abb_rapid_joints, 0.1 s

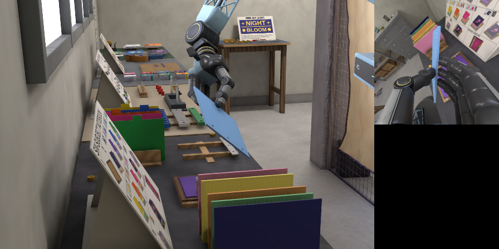R joints 17 45 28 110 49 49 -6, 628 271 233, -18 79 -58, 83 -20 -53, 0, tips 0 -13 175, 30 10 178, 0 10 178, -30 10 178. Torso joints 588. Camera 561 1594 526, 11 -96 -26, -99 -10 -2
MoveAbsJ [16.8,44.6,27.6,110.3,48.7,49.2,-6.5], vmax, fine, tool0;
g_MoveTo 0.0;
Set_thumb [0.0,-12.6,174.9];
Set_index [30.3,9.8,177.8];
Set_middle [0.0,9.8,178.0];
Set_ring [-30.3,10.0,177.8];
Set_torso [588.4];

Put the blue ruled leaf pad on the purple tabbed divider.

MoveAbsJ [18.0,50.7,25.3,107.8,51.9,55.1,3.5], vmax, fine, tool0;
Set_thumb [0.0,6.9,165.3];
Set_index [30.3,0.1,173.8];
Set_middle [0.0,0.0,173.9];
Set_ring [-30.3,0.3,173.7];
